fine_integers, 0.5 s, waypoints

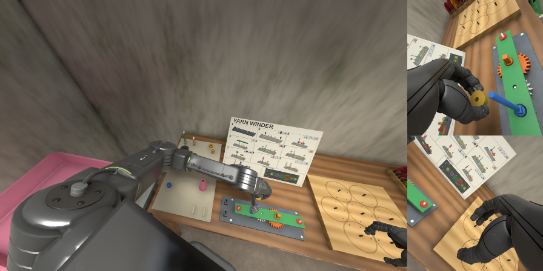R 402 -371 211, 0 0 -100, 91 42 0, 48, tips 13 9 105, 20 70 105, 6 70 105, -9 34 55, -18 33 50. L 419 -58 112, 0 0 -100, -68 74 0, 22, tips 13 -21 104, 20 -54 105, 5 -56 105, -8 -34 48, -18 -34 43. Base. Camera 124 38 700, 61 34 -72, 49 -87 0
40246,-37100,21073,-16939,-26440,-37,4805,1276,905,10461,1955,6963,10531,585,6976,10534,-858,3351,5527,-1816,3255,4982,41888,-5830,11175,11396,-29246,-61,2169,1293,-2070,10417,2020,-5386,10524,505,-5613,10505,-823,-3429,4774,-1820,-3409,4338,0,0,0

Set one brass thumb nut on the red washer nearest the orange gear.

40232,-37094,21074,-16940,-26447,-39,4800,1273,934,10461,1951,6912,10532,584,6922,10538,-864,3362,5488,-1791,3263,4975,43210,-19932,10914,13591,-28340,21,673,1380,-3514,10025,1898,-4645,10310,462,-4876,10296,-829,-3441,4750,-1792,-3413,4338,0,4,0
